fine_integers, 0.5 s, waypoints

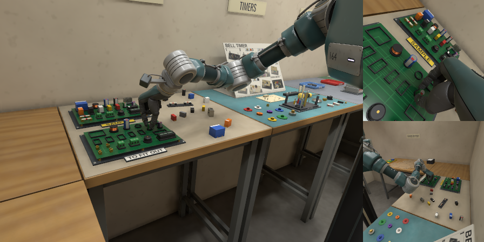R 570 -91 886, 3 -1 -100, 81 -59 3, 4, tips 16 32 124, 16 57 126, 6 45 63, -10 43 56, -22 42 51. Base. Camera 398 572 1178, 9 -92 -38, -99 -12 5
57045,-9136,88592,27777,14159,263,416,1555,3216,12450,1577,5715,12626,623,4550,6287,-1042,4277,5556,-2209,4220,5084,0,0,0

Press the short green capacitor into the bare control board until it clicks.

56858,-9074,89523,27779,14161,254,1579,1548,2577,12458,1480,6623,12622,625,4541,6756,-1041,4216,5914,-2162,4063,5440,-7,-3,-8
